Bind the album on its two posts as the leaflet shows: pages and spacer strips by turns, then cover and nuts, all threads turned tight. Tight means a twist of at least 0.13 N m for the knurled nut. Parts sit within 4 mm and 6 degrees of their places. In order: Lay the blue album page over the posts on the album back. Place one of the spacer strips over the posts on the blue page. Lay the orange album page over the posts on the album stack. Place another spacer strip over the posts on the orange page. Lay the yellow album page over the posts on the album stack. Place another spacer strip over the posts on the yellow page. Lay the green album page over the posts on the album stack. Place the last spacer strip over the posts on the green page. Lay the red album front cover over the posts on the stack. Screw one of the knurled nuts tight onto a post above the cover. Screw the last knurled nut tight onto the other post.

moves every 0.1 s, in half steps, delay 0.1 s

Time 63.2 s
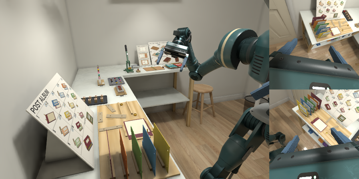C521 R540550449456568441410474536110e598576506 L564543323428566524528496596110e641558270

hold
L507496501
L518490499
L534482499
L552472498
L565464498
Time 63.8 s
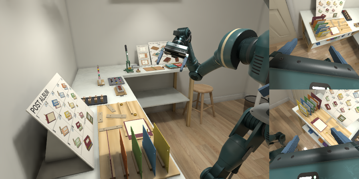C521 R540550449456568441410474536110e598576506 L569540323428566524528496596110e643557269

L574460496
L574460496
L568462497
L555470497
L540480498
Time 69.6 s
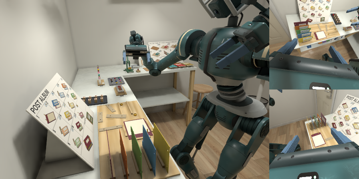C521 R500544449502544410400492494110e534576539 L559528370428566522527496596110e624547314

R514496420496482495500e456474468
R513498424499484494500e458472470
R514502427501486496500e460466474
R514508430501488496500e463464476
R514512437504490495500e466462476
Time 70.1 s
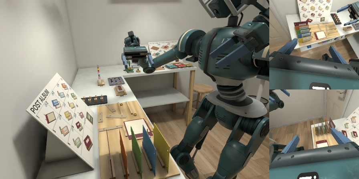C521 R503544428518542411402497479110e522568530 L559528370428566522527496596110e624547315

R511514443507492498500e468462475
R508518448507492501500e470458479
R504522452507494501500e474456482
R499524459508498499500e478460483
R497526465510500500500e481460485
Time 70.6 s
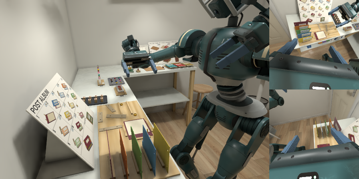C521 R505549414524548415404500472110e513557524 L559528370428566522527496596110e624547314

R494526472510500503500e483460489
R492526478510502503500e486462492
R489526481509502502500e487462490
R487524485508504503500e491468493
R486520489508504503500e492470494
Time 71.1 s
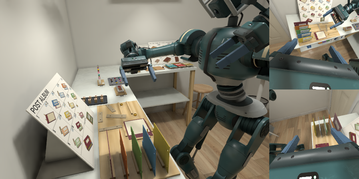C521 R503556407523555420404501474110e509547521 L559528371428566522527496596110e624547315

R488518493508504503500e494474495
R488516496e495480494
R490512497503502502500e496484495
R491508498503502502500e499486502
R493506499503502502500
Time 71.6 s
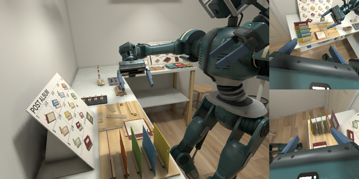C521 R499560406519560422403500476110e507541520 L559528371428566523527496596110e624547314

hold
hold
hold
R502504501 L500502500
R500514500e500512500 L500514500e500514500
R500528500e500528500 L500528500e498530499
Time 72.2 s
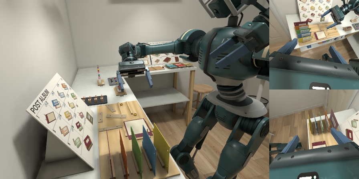C521 R499561406518561422403500477110e507540519 L559528370428566523527496596110e624547315

R500542500e500542500 L500542500e500542500
R500552500e500546500 L500552500e507550501
R500552500e500546500 L500552500e506550502
R500546500e500544500 L500548500e504546501
R500540500e500542500 L500542500e500542500
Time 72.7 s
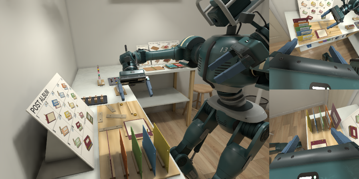C521 R499572406518561423403500477110e507550520 L559539371428566523527496596110e625558315

R500540500e500542500 L500540500e498540499
R500544500e500544500 L500542500e500544500
R500540500e500540500 L500540500e500540500
R500534500e498536499 L500536500e497536500
R500526500e498532499 L500526500e491528498
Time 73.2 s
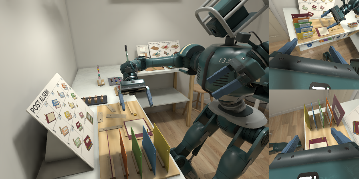C521 R499583406518561423403500477110e507561520 L559551371428566523527496596110e625570315

Re498518499 Le491514498
hold
hold
L500502500
hold
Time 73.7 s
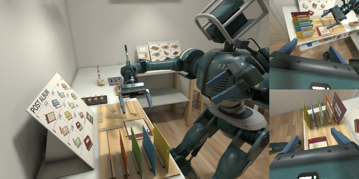C521 R499586406518560422403500477110e507566519 L559554371428566523527496596110e624573315

R500502500500500500460
R501502496500500500460
R501506493500500500460
R504510488500500500460
R505512484500500500460
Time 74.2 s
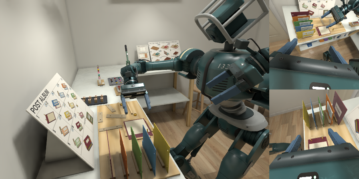C521 R499587405518561423403500477083e507566518 L559554371428566523527496596110e624573315

R506514479500500500460
R506516479500500500460
R506516479
R506516476
R506516472
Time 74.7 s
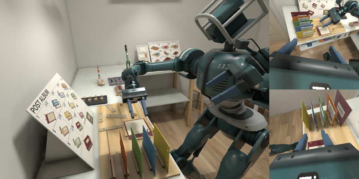C521 R500591400518561423403500477043e506567514 L559554371428566523527496596110e624573315

R509516469
R508514473
R506510479
R501506488
R501502496
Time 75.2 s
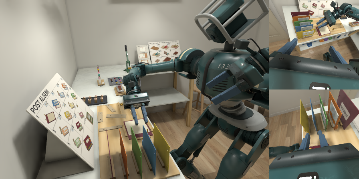C521 R502595393518561423403500477030e504569508 L559554371428566523527496596110e624573315

hold
hold
R499502494
R499504484
R501508473501502498500
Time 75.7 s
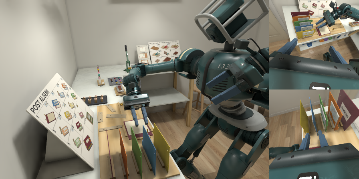C521 R502595391518561423403500477030e504569507 L559554371428566523527496596110e624573315

R503510464
R505512458
R506514456
R507512462
R507508475499502502470
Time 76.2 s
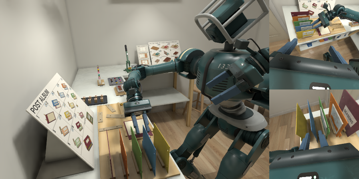C521 R503598381518561423403501478030e504570498 L559554371428566523527496596110e624573315

R504504488
R501502496500500500500
hold
hold
hold
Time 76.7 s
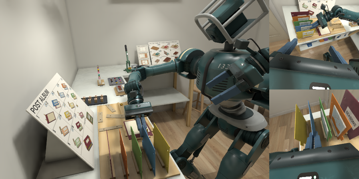C521 R503599378518561423402500478004e504571495 L559554371428566523527496596110e624573315

hold
hold
R499484502
R497468508
R494454528504502495500
R488452551505502486500
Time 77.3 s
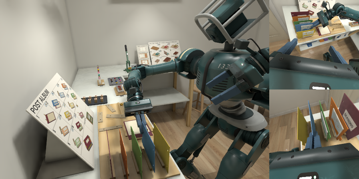C521 R503595380518561423402501478004e503569495 L559554371428566523527496596110e624573315

R483462583510502475500
R478480610514504465500
R475490623516504459500
R474496622517504455500
R476504606519506446500e514500554
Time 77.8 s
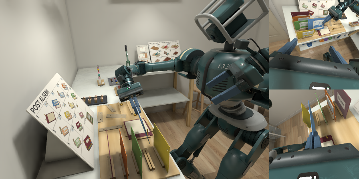C521 R498587406532562428406530484004e505567512 L559554371428566523527496596110e624573315

R479512585525508436500
R482518559529508424500
R485524539532510416500
R485526526533510412500
R486526522532510416500
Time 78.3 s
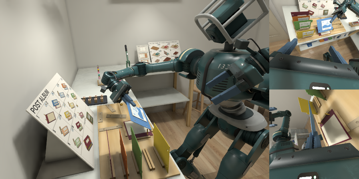C521 R494591424563544436445584504004e507570517 L559554371428566523527496596110e624573315

R486528517526508431500
R490530513518506451500
R495528506511504473500
R499520502
R500510500
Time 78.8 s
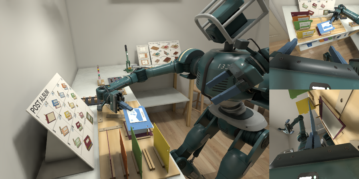C521 R491598428575521438491597522004e507577510 L559554371428566523527496596110e624573315

R500504500500500500500
hold
hold
R500506500497500500500
R500510500
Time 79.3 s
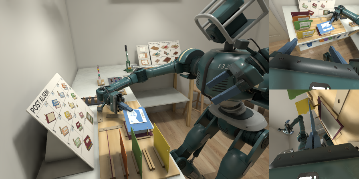C521 R491599428575521438491597522004e507578509 L559554371428566523527496596110e624573315

R500512500
R500510500
R500512500
R501512498504500501500
R501510498507500501500
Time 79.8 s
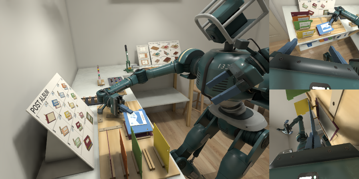C521 R491602427575521437491597521004e507579509 L559554371428566523527496596110e624573315

R502508497509500502500
R502508497510500503500
R501506498510500503500
R500504500
hold
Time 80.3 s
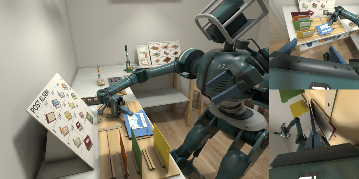C521 R492604427575527439489595529004e507578508 L559554371428566523527496596110e624573315

hold
hold
R500500500500500500540
R500500500500500500540
R500500500500500500540
R500500500500500500540
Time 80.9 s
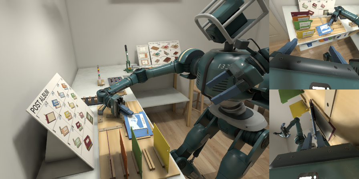C521 R492604427575527439489595529026e506578508 L559554371428566523527496596110e624573315

R500500500500500500540
R500500500500500500533
hold
hold
hold
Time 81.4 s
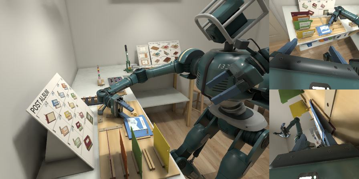C521 R492604427575527439489595529066e507578508 L559554371428566523527496596110e624573315

hold
R499500504
R496498512
R493494525
R488490539
R487478543503502502472
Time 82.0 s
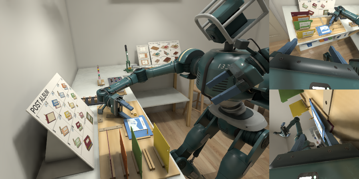C521 R491604430575527439489595530068e507578510 L559554371428566523527496596110e624573315

R485466539508502509500
R484466523520504520500
R481482505536508535500
R476500492550510549500e492424507
R472512484560512559500e492420491
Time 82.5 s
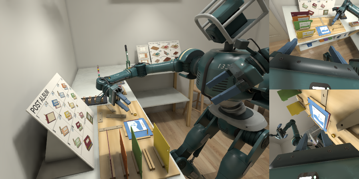C521 R486598437564552444474584548040e506565517 L559554371428566523527496596110e624573314

R469518481565514563500
R468520483565516566500
R466516481558518568500
R463510479547520570500
R458508472526524571500
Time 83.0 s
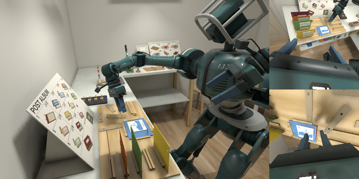C521 R479601433518596480453527584040e504550509 L559554371428566523527496596110e624573315

R455508463501526577500
R456506458481524579500
R459502455471522579500
R464506459472518569500
R475518468478512551500
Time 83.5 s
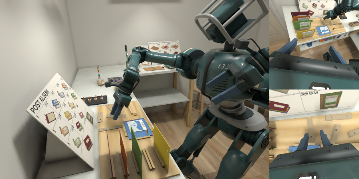C521 R467603423448584486469497595040e504543504 L559554371428566523527496596110e624573315

R486528482485508532500
R493526492493504515500
R498518499
R500510500
hold
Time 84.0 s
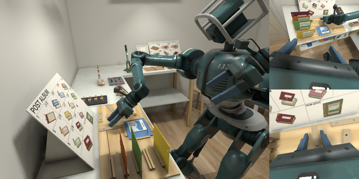C521 R463608419427566482476499597040e503549499 L559554371428566523527496596110e624573315

hold
hold
R497512500
R496524499e499508492
R497528500
R499520502500500500460
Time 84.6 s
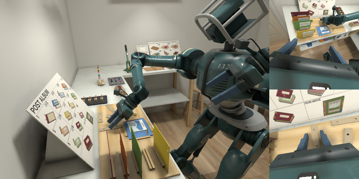C521 R463611419427566482476499597040e503550499 L559554371428566523527496596110e624573315

R499512502
hold
hold
hold
hold
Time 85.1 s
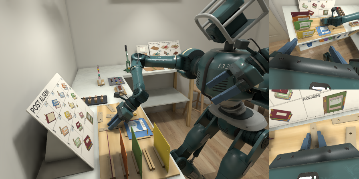C521 R462613419427565482476499597023e503552498 L559554371428566523527496596110e624573315

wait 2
R500488500
R503472500
R516454492
R536448483
R566458468500502500500e503472467
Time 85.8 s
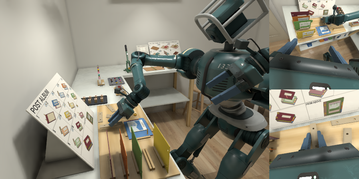C521 R465607418427566482476500597023e503549499 L559554371428566523527496596110e624573315

R593474458e504478442
R608488452e506488427
R608496452500502500500e510498419
R592504460e512504426
R570510468500502500500
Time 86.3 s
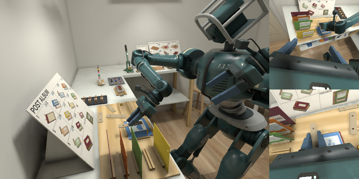C521 R490602406426565483477500597023e504545484 L559554371428566522527496596110e624573315

R543512480
R524510488
hold
hold
hold
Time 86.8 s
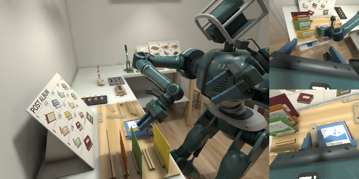C521 R498604402426565483478500598023e506546474 L559554371428566523527496596110e624573315

R501504498
R500506497500498497500
R500508497
R500508500
R500512500
R500516500
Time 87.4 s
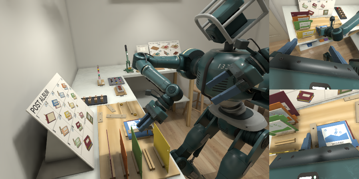C521 R498606401427566483477500597023e506548474 L559554371428566523527496596110e624573315

R500526500
R500532500
R500522500
R500508500
hold
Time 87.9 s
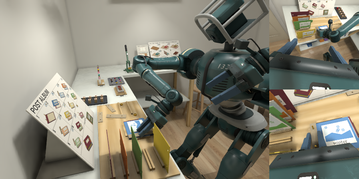C521 R498611401427566483477500597023e506551473 L559554371428566523527496596110e624573315

hold
R500500500500500500511
hold
hold
hold
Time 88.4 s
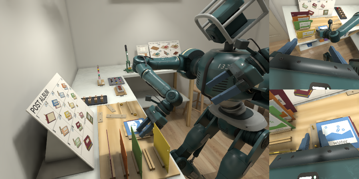C521 R498612401427566483477500597034e506551473 L559554371428566523527496596110e624573315

R500498500
R500486500
R498470499501496498496
R492460494506482492500
R483458489511464486500e494458551
R472468484517444475500
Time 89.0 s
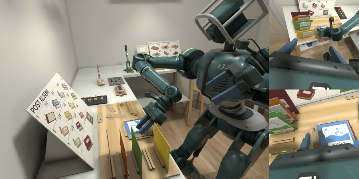C521 R498606401430568480472499596030e505548476 L559554370428566523527496596110e624573315

R468480480522428469500e494470569
R466486479518424471500e496486558
R468486480510428477500
R468486480497428488500
R467484477482428496500
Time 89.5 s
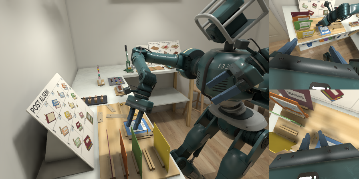C521 R490600396467586460422499563030e504542491 L559554371428566523527496596110e624573315

R467482477470430502500
R470480477464434505500
R470480477461436508500e499592517
R475484473463444509500e504598495
R482494471467452507500
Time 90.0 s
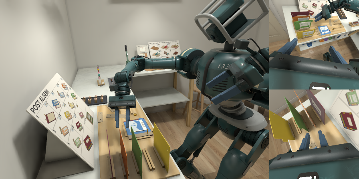C521 R481596390501571430400505504030e503559500 L559554371428566523527496596110e624573315

R493500469476468504500
R501504476488484503500
R503504487
hold
hold
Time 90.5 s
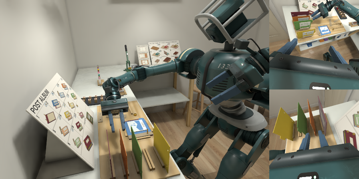C521 R479596384518559421402500478030e504571493 L559554371428566523527496596110e624573315

R500500500
hold
R503502492
R505504484
R508510471502500501500
R512514459
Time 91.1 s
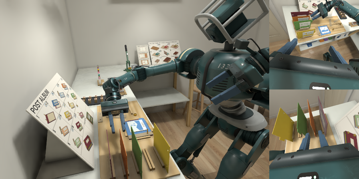C521 R479596382518559421402500478030e504571492 L559554371428566523527496596110e624573315

R512514459
R510510467500500500470
R505506481
hold
hold
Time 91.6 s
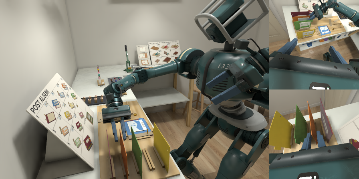C521 R482599373518559421402500478015e505571484 L559554371428566523527496596110e624573315

hold
hold
hold
hold
R498484503
R497468508501500498500
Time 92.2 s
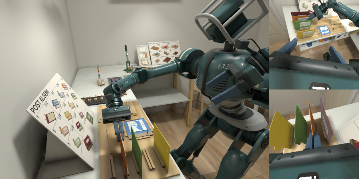C521 R482598374518559422403500478004e505571484 L559554371428566523527496596110e624573315

R495454526502502494500
R489452550505502486500
R483462583510502475500
R478478607514504465500
R475490623515506461500
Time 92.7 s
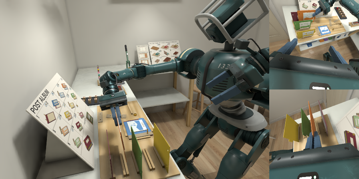C521 R479588387524561424403514480004e503566491 L559554370428566523527496596110e624573315

R479496625517506455500
R494504612520506445500
R510512591525506436500
R530520569529508424500
R545524553532510416500
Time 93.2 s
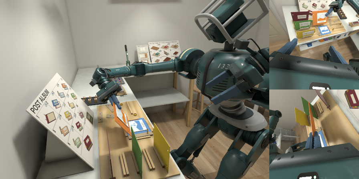C521 R479589417552553433426568496004e504568506 L559554371428566523527496596110e624573315

R551528545533510412500
R548526540531510415500e508534516
R538528532526508431500
R527530524518506451500
R516526512511502473500
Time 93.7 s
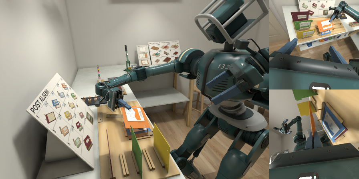C521 R490596426573526436482596519004e506575510 L559554371428566523527496596110e624573315

R506520505
R503510500501500498500
hold
R498502499
hold
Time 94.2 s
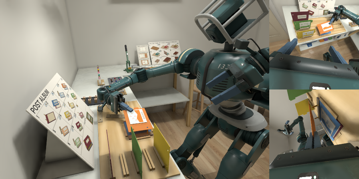C521 R491599427574522436490597523004e507578511 L559554371428566523527496596110e624573315

R500500500
hold
R500502500497500500500
R500506497496500499500
R500508497
R500508500
